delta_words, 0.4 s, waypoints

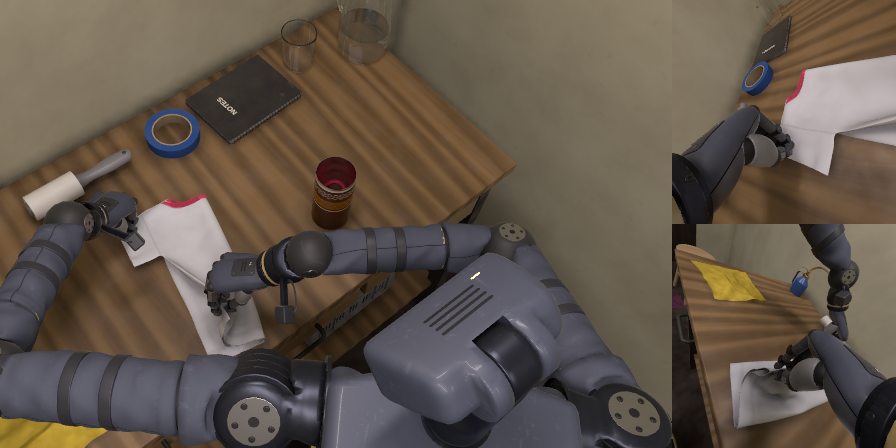R -99 1128 493, -19 98 -10, -98 -17 13, 0, tips 16 41 125, 22 54 126, 3 48 126, -13 47 122, -28 49 109. L -295 1183 662, 0 100 0, -29 0 -96, 0, tips 14 -43 124, 22 -49 125, 4 -47 125, -13 -47 122, -28 -49 109. Camera 1200, 7 86 51, 100 -9 0

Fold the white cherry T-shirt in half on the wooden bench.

R right 3 down 3 near 15 tipaway 2t502520492i498487495m501494497r500500500l500500500 L right 0t503482492i497512495m500505497r500500500l500500500
